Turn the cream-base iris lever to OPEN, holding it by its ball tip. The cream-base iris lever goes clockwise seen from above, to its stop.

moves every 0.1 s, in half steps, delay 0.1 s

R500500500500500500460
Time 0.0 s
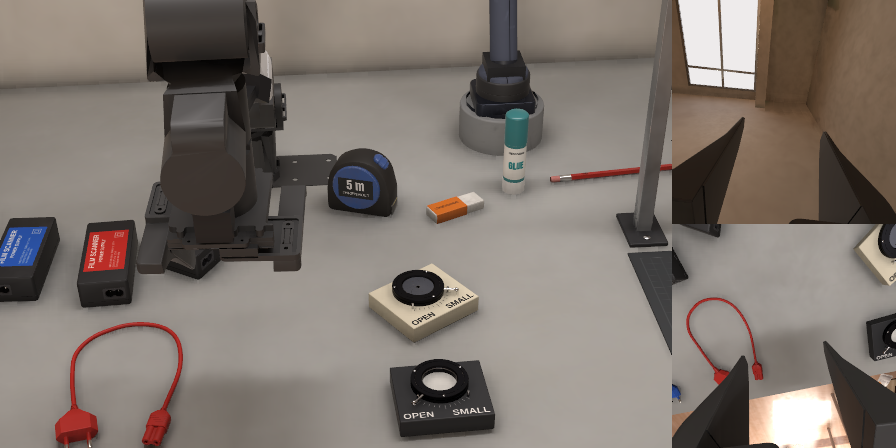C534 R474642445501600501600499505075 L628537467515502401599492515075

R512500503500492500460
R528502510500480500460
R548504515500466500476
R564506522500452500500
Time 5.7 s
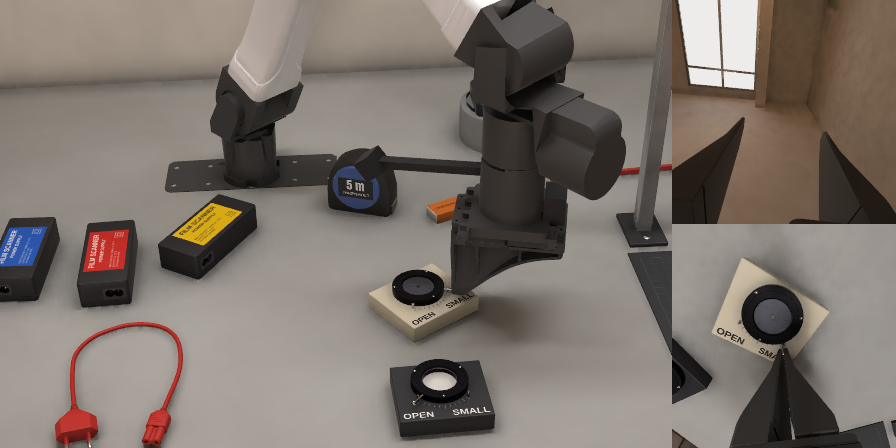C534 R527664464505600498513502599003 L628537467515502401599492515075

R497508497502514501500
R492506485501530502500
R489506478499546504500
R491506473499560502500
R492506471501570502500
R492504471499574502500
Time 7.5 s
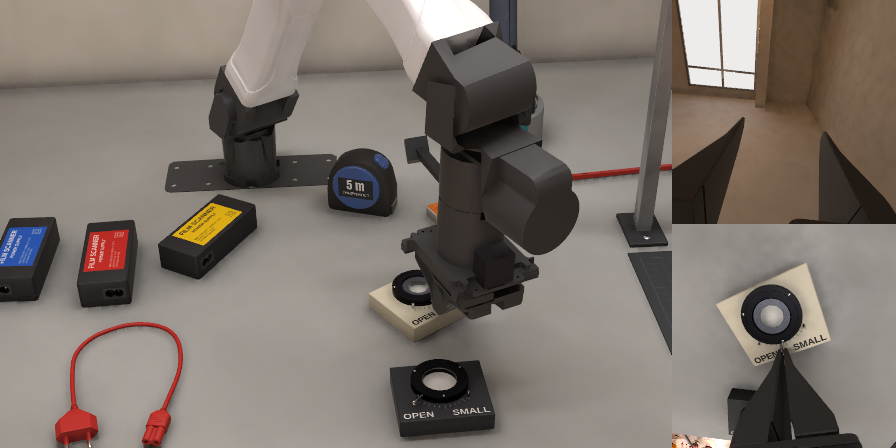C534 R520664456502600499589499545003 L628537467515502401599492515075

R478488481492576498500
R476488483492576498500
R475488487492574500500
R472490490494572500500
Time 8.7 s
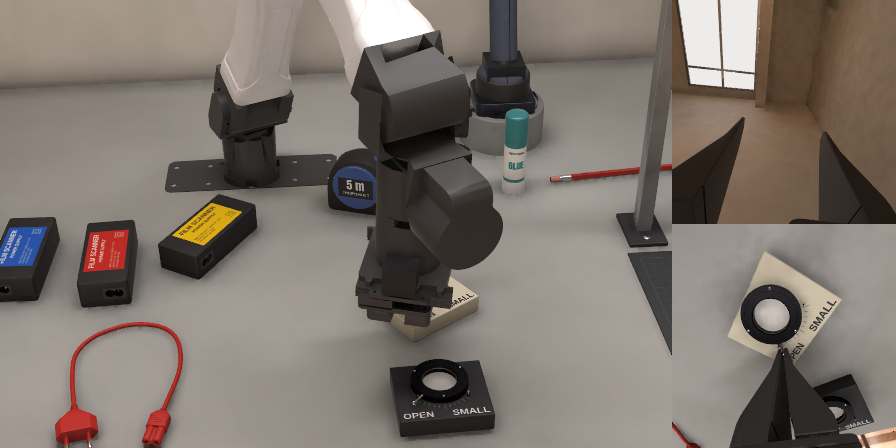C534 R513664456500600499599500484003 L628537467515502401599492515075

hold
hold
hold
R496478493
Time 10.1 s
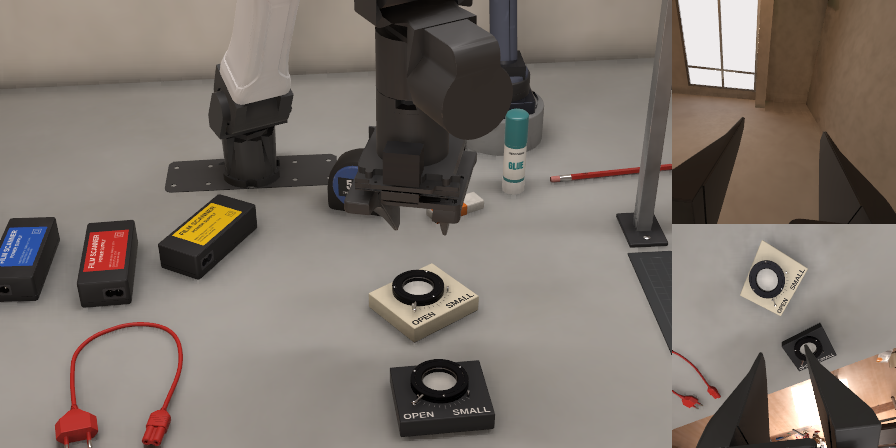C534 R514636453502600494599498483040 L628537467515502401599492515075

hold
hold
hold
hold
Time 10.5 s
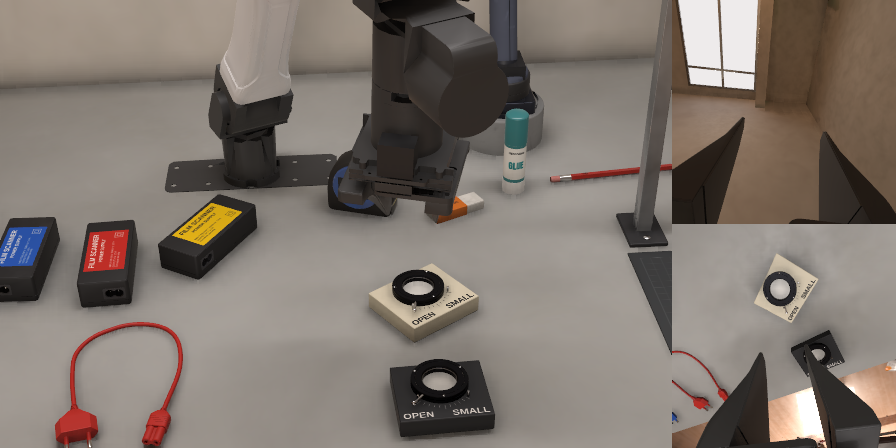C534 R513636455500600498599500483040 L628537467515502401599492515075

hold
hold
hold
hold
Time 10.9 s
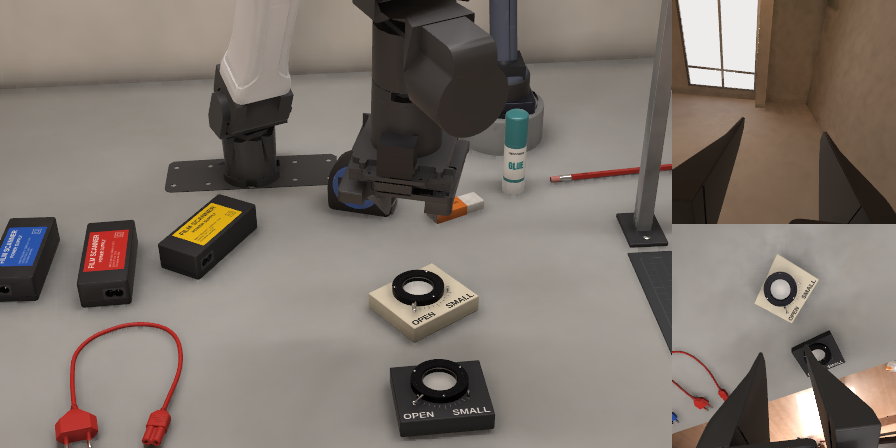C534 R513636455500600498599500483040 L628537467515502401599492515075

hold
hold
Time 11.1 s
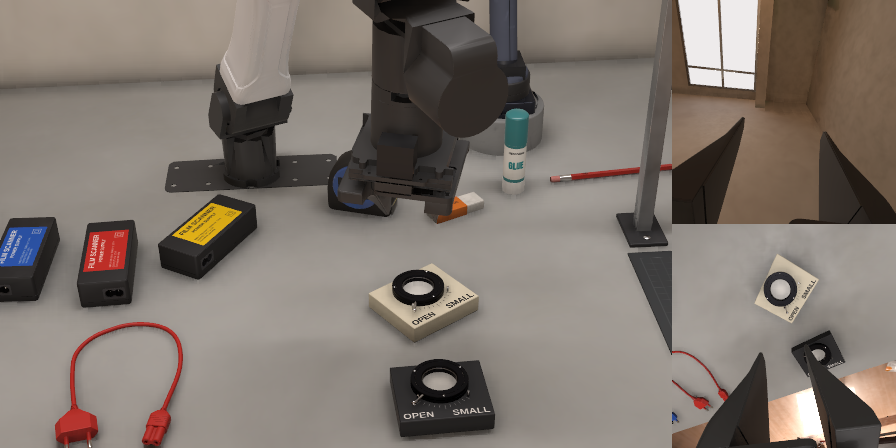C534 R513636455500600498599500483040 L628537467515502401599492515075

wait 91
R496486499
hold
hold
hold
hold
hold
hold
hold
hold
hold
hold
hold
hold
hold
hold
hold
hold
hold
hold
hold
hold
hold
hold
hold
hold
hold
hold
hold
hold
hold
hold
hold
hold
hold
hold
hold
hold
hold
hold
hold
hold
hold
hold
hold
hold
hold
hold
hold
hold
done
